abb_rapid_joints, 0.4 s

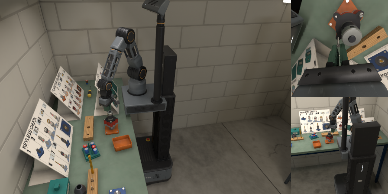R joints -43 14 132 0 33 80, 299 224 141, 0 0 -100, 60 80 0, 8. Torso joints 583. Base. Camera 253 1312 915, -16 -83 -54, -98 19 1
MoveAbsJ [-43.1,14.5,132.4,0.3,33.2,80.0], vmax, fine, tool0;
g_MoveTo 7.9;
Set_torso [583.2];
Set_base [0.0,0.0,0.0];

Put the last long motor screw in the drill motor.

MoveAbsJ [-43.2,16.2,132.5,0.3,31.3,80.0], vmax, fine, tool0;
g_MoveTo 0.0;
